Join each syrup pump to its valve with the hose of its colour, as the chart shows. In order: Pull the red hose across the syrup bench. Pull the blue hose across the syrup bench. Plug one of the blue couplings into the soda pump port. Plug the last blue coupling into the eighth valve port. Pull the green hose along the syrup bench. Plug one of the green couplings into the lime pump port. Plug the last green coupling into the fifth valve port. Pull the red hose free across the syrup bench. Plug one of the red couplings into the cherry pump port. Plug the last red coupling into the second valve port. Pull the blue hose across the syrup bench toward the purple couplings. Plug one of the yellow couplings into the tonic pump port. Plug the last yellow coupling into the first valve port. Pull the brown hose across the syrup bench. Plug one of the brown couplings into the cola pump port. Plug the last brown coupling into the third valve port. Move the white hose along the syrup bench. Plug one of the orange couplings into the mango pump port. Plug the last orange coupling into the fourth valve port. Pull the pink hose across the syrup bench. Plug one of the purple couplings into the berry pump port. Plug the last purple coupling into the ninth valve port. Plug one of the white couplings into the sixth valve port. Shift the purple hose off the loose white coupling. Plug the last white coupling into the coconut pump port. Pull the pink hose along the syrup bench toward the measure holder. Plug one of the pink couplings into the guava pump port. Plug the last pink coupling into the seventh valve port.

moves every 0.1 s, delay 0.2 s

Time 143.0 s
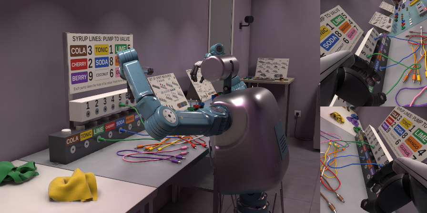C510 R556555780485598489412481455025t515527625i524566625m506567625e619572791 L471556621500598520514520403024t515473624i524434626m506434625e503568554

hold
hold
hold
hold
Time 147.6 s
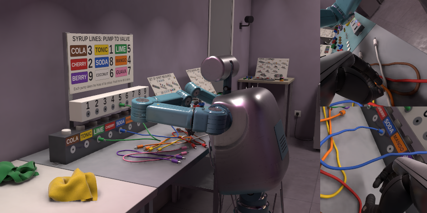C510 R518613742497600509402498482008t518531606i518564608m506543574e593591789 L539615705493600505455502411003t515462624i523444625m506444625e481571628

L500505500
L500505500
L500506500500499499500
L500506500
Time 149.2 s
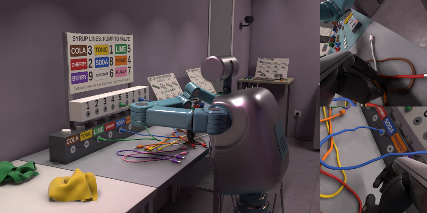C510 R518613742497600509402498482008t518531606i518564608m506543574e593591789 L539621705493600505455502411002t515461624i524444625m506444625e481575628

L500501500
L500502499
L500503499i499499499
hold
Lt500503500m500501500
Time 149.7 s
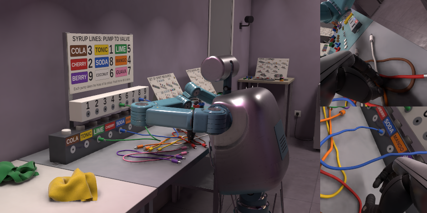C510 R518613742497600509402498482008t518531606i518564608m506543574e593591789 L539621705493600505455502411002t515461625i524445626m506444625e481575628

hold
hold
hold
R499515500 Lt500499500
R498529500 Lt501493498i500503499m500503498
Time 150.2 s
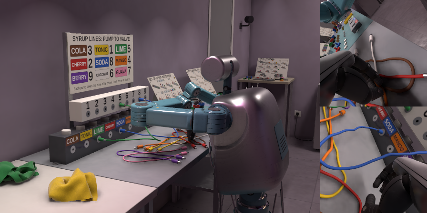C510 R518613742497600509402498482008t518531606i518564608m506543574e593591789 L539621705493600506455502411003t515462624i523444625m506444625e481575628

R499533500 Lt501488496i499505498m500506497
R499527499
R500519499
R500511500
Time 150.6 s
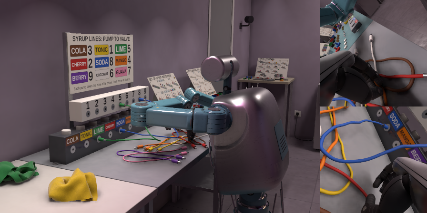C510 R517624742497600509402499482008t518531606i518564608m506543574e596596789 L539621705493600505455502411000t515458623i524444625m506448623e481575628

R500505500 Lt501494498m500501500
Lt501495498i499504499
hold
Lt501496499i500503499m499501500
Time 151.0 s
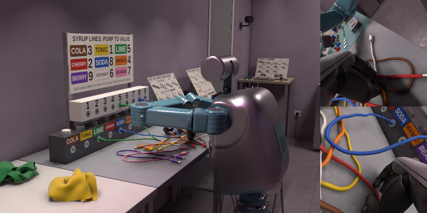C510 R517628742497600509402498482008t518531606i518564608m506543574e597598788 L539621705493600505455502411000t515457623i523444625m507448623e481575628

Rt500503500i500497500 Lt501497499m499500500
Rt500505500i501495500 Lt501498499i500502499
Lt501499500
Ri501495500 Li499502500
Ri500495500 Lt501497499
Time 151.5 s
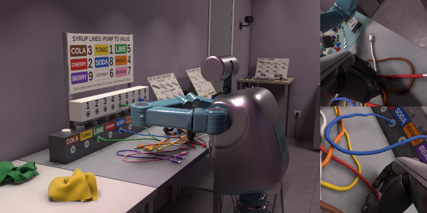C510 R517628742497600509402498482003t518534606i518560608m506543574e597598788 L539621705493600505455502411000t515457623i524444625m506448624e481575628

Rt500501500i500495500 Li499503499
Rt500502500i500495500 Lt501498499i500502499
Rt500503500i501495500 Lt501499500m501500501
Ri501495499
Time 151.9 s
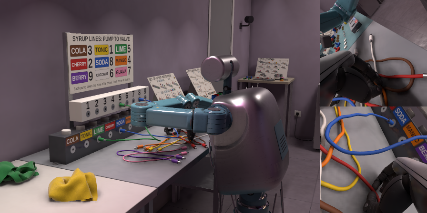C510 R517628742497600509402498482000t518536607i519555608m506543574e597598788 L539621705493600505455502411000t515458623i524445625m506447624e481575628

Rt500505499i500499499
Rt500504498i500496498
Rt501507496i501493496m500500497 Lt500501500i499501500m500499500
Rt501509494i502490494
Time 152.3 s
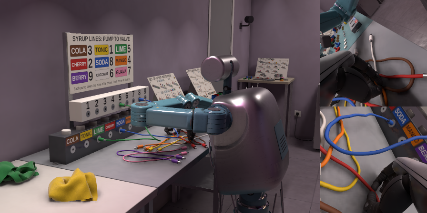C510 R517628742497600509402498482000t517537607i519555609m506543574e597598788 L539621705493600505455502411000t515458623i524445625m507447625e481575628

Rm500500497 Lt500502501
Rm500500497
Rm500500497 Li501500500
Rm500500497
R500499501i502491495m500500497 Lt500503501
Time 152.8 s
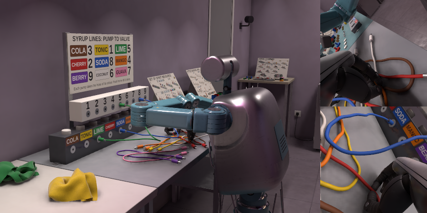C510 R517628742497600509402498482000t518537606i519554608m506544570e597598788 L539621705493600505455502411000t515458623i523445625m506447624e481575628

R500490503m500500497
R500479507m500500497 Li499500500
R501474519500500501500m500500497
R501473533500500502500m500501498
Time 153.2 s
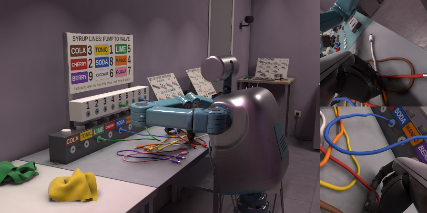C510 R517625743497600509402498482000t518537606i522553608m506544566e597596789 L539621705493600505455502411000t515458623i524445625m506446624e481575628

R501472540m500501498 Lm500499501
R501471540500500502500m500501499
R502468536500500503500
R504465533500500503500
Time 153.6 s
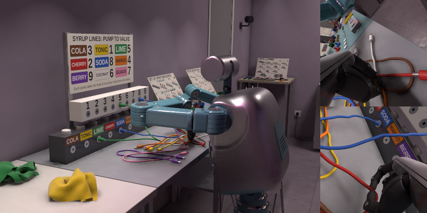C510 R518614756495600509402496482000t519537606i522553608m506545563e605589791 L539621705493600505455502411000t515458623i524444625m506446625e481575628

R506462528501500503500
R507459524501500503500
R508457519501500503500e504484501 L500501500
R509455515501500504500
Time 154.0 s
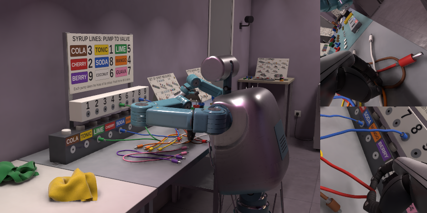C510 R520598770490599509402492482000t519537606i522553608m506545563e609584792 L539621705493600505455502411000t514458623i523444625m506446625e481575628

R510454512501500504500 Lt501503501
R510454511500500504500
R509452508500501504500
R509451505501501504500
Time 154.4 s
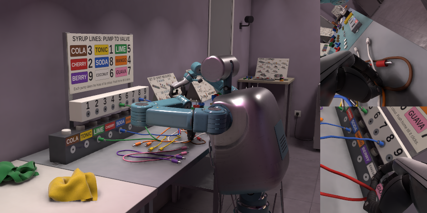C510 R523579776484598510403486482000t519537606i522553608m506545563e608578792 L539621705493600506455502411000t514458623i524444625m506446625e481575628

R508451502501500504500
R508451500501500504500
R508451497501500504500
R508451494501500504500
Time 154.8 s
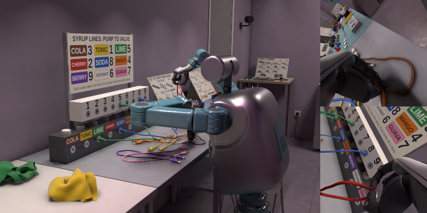C510 R527558778478597511404480482000t519537606i522553608m506545563e602570791 L539621705493600505455502411000t514458623i524444625m506446625e481575628

R508451493500501504500
R507451494500501503500e492466490
R507450494501500504500e495462488
R508451493501500504500e498462486
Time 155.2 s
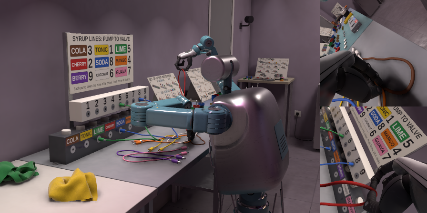C510 R530537776473596511405475483000t519537606i522553608m506545563e596557788 L539621705493600505455502411000t514458623i524444625m506446625e481575628

R507455494501501504500e499465485
R506460495501501504500e498469485
R504476497
R501492499
